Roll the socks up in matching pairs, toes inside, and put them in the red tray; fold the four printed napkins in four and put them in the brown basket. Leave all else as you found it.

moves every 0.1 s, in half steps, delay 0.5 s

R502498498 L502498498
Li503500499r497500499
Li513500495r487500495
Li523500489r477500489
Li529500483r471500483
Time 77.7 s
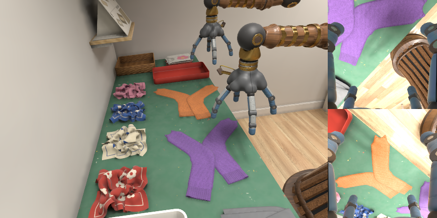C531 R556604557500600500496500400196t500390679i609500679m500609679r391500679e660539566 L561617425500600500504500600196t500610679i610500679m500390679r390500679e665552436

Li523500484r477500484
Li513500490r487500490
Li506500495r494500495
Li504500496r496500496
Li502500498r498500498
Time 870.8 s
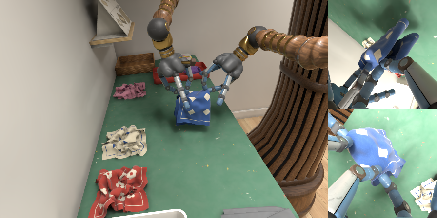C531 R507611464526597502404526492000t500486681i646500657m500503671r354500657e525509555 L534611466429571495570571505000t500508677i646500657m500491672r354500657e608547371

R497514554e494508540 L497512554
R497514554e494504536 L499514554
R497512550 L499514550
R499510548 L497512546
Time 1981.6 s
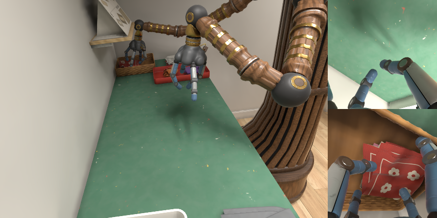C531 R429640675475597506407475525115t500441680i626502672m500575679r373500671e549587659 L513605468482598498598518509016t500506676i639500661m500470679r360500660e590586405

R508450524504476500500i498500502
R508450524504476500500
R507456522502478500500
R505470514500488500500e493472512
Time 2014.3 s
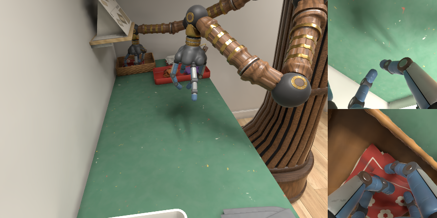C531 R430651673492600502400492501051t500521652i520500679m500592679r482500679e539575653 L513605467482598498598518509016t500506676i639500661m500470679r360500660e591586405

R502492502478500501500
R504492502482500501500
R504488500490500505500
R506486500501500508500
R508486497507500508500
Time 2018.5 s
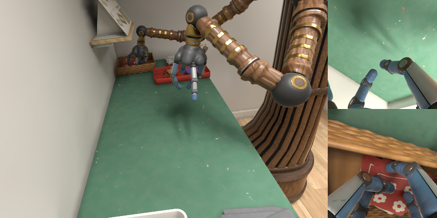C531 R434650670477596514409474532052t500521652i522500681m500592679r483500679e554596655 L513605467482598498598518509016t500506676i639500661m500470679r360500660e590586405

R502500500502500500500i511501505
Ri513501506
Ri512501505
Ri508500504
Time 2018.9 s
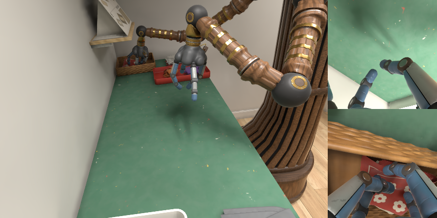C531 R434650670478596514409474533052t500521652i515499676m500592679r483500679e554596655 L513605467482598498598518509016t500506676i639500661m500470679r360500660e591586405

Ri502499502
R502496496i495498499
R502492496500500500500i488497495
R502486498i489497494
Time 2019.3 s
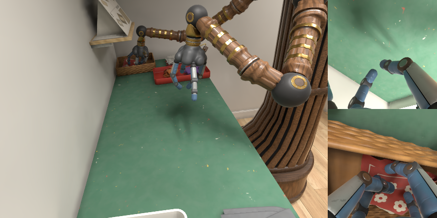C531 R435650670478596515409474533052t500521652i523501680m500592679r483500679e554596655 L513605467482598498598518509016t500506676i639500661m500470679r360500660e590586405

R502482502498500500500i492498496
R502482506498496502500
R503482510496488502500
R503482512496484500500
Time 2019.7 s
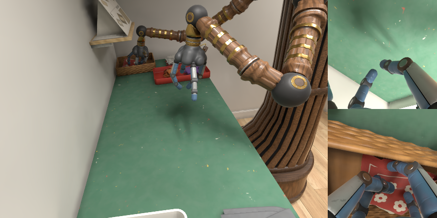C531 R434650670478596514409474533052t500521652i524500682m500592679r483500679e554596655 L513605467482598498598518509016t500506676i639500661m500470679r360500660e591586405

R501480516496484500500
R503480514494484502500
R503482512494484502500
R503486508496488500500
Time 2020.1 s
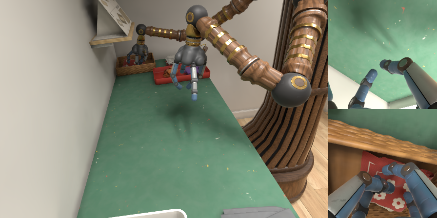C531 R434647670477596513408474531052t500521652i514498677m500592679r483500679e554596656 L513605467482598498598518509016t500506676i639500661m500470679r360500660e591586405

hold
hold
R502498500
hold
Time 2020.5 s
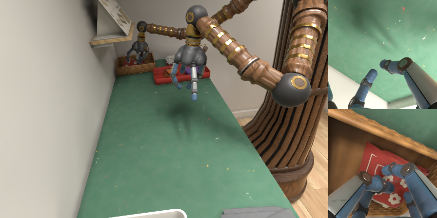C531 R434643673474597506406474520052t500521652i514498677m500592679r483500679e555594659 L513605467482598498598518509016t500506676i639500661m500470679r360500660e590586405

R504486502502496500500
R508470503504492500500
R510458503506490500500
R510454503508488499500
R516454503504488500500
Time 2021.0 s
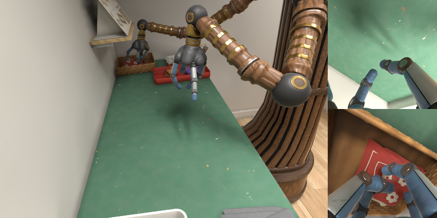C531 R434642674475597504405474517052t500521652i514498677m500592679r483500679e555593660 L513605467482598498598518509016t500506676i639500661m500470679r360500660e590586405

R526454506498486500500e507490522
R531452510496484498500e510488525
R533450508496484498500e507490522
R532452506496486498500e507492520
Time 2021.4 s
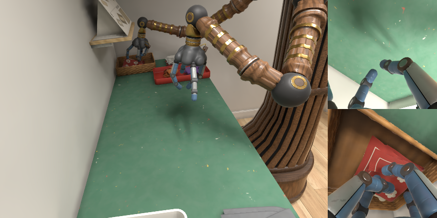C531 R436636675474597506404474510052t500521652i514498677m500592679r483500679e555592662 L513605467482598498598518509016t500506676i639500661m500470679r360500660e590586405

R531454508496486498500
R522464507496488498500
hold
R504496500
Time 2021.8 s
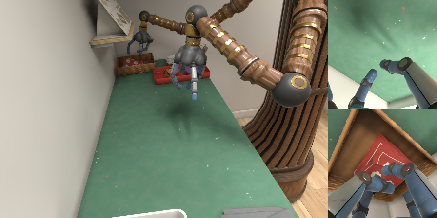C531 R441625676474596503403474499052t500521652i514498677m500592679r483500679e558591667 L513605467482598498598518509016t500506676i639500661m500470679r360500660e591586405

hold
hold
R516486493
R537470480
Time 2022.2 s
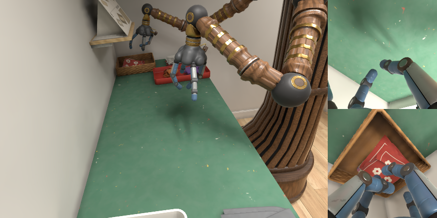C531 R446617677474597498404474491052t500521652i514498677m500592679r483500679e560590670 L513605467482598498598518509016t500506676i639500661m500470679r360500660e590586405

R548460471
R550460469
R548460471e515504511
R550460471e520492529
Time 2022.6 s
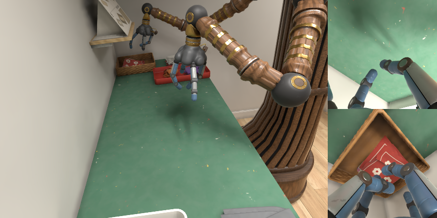C531 R446617677475597498404475491052t500521652i514498677m500592679r483500679e560591670 L513605467482598498598518509016t500506676i639500661m500470679r360500660e590586405

R550458471e523482541
R550458471e521476543
R539470477e514478531
Re505488514
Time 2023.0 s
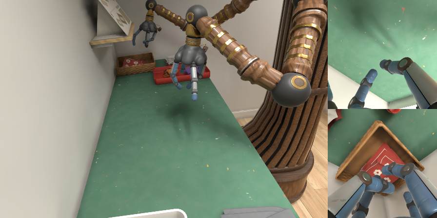C531 R456609671474596498404474491052t500521652i514498677m500592679r483500679e565595671 L513605467482598498598518509016t500506676i639500661m500470679r360500660e590586405

R504498498
hold
R502496498t500497502i506500503m500493501r494500503 Lt500502501i502500499m500503501r499500499
R515492479t500463521i577501510m500466500r424500507e503492510 L504496500t500521503i503500499m500503500r498500500e498492496
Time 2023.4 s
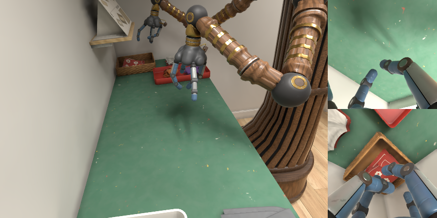C531 R467600665474596499404474491052t500521652i514498677m500592679r483500679e570591679 L513605467482598498598518509016t500506676i639500661m500470679r360500660e590586405

R531488448t500426527i628502483m500473500r374500479e512480525 L508490499t500527503m500497500e497482488
R541486427t500427520i612502476m500487499e512468537 L512486499t500527502m500490500e499474484
R545486423500500498500t500444506m500507499r448500478e511458539 L512486499t500521500i501500500m500484500r497500498e499472484
R545488423t500465500i520501486m500515500r484500489e505448540 L510488499t500518500i502500499m500482500e499474486
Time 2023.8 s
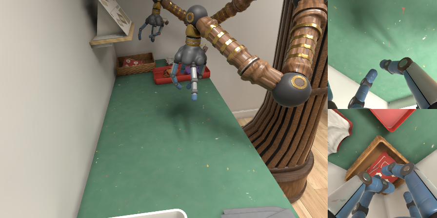C531 R467600664475597498404475491052t500521652i514498677m500592679r483500679e570591680 L513605467482598498598518509016t500506676i639500661m500470679r360500660e590586405

R543488423t500474500i508500493m500518500r491500493e501440540 L510488499t500517500i503500498m500482500e499474486
R543488425498498496500t500479500m500518500e494432536 L510488501t500517500m500482500e499472484
R545486425t500481500i503500497m500518500e490422535 L510488501t500517500m500481500e499470486
R545486423496500496500t500483500m500518500e486414531 L510488501t500518500m500481500e499472486
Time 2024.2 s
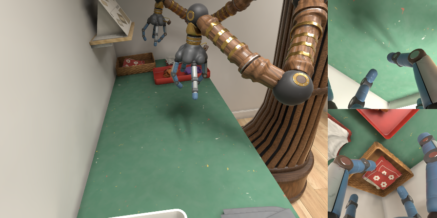C531 R474598653474597499404474491100t500447679i633500668m500567679r367500667e573585687 L514603467482598498598518509049t500535679i643500660m500466679r357500660e591581402

R545486423t500483499m500518499e481406523 L510486499t500518500m500481500e499472486
R543486423t500488500m500513500e477398518 L512488499t500517500m500482500e503472486
R543486423498498496500t500493500m500507500e470420502 L510488499t500517500m500482500e501470488
R545486423t500497500e463462482 L510488501t500517500m500482500e499470488
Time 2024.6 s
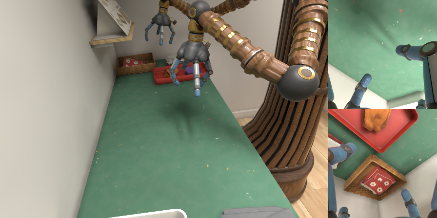C531 R483595636476597500403476491156t500412680i645500658m500588679r355500659e573570696 L516601468482598498598518509094t500557679i646500657m500444679r354500657e591575398

R545488423e460488473 L510486499t500519499m500482499e499470488
R543488423498498496500e458466473 L510486501t500517499m500482499e501470488
R543486423t500501500e456448473 L510486501t500514500m500483499e501468488
R533490446e466466476 L510490499m500489500e501478492
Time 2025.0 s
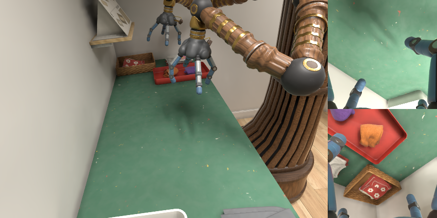C531 R492593619477597499403477492196t500391679i646500657m500609679r354500658e568550699 L518598468482598498598518509139t500580679i646500657m500421679r354500657e592569395

R517496477 L506496500t500506500e500492498
hold
R500498502 Lt500501500
Lt500499500
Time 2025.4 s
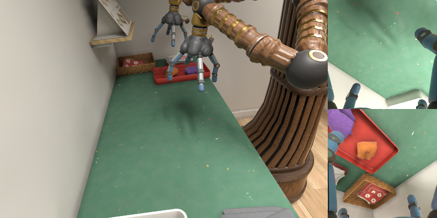C531 R501590602479598499403479491196t500390679i646500657m500610679r354500658e559542694 L519595468482598498598518509185t500603679i646500657m500398679r354500657e592561392

R502498500
hold
hold
hold
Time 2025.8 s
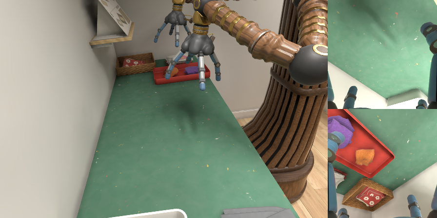C531 R504590597479598498403479491196t500391679i646500657m500610679r354500658e558541693 L520595468482598498598518509196t500611679i646500657m500390679r354500657e593560392

hold
hold
hold
hold
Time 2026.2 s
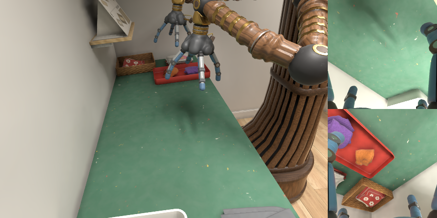C531 R504590597479598498403479491196t500391679i646500657m500610679r354500658e558541693 L520595468482598498598518509196t500610679i646500657m500390679r354500657e593560391

hold
hold
hold
hold
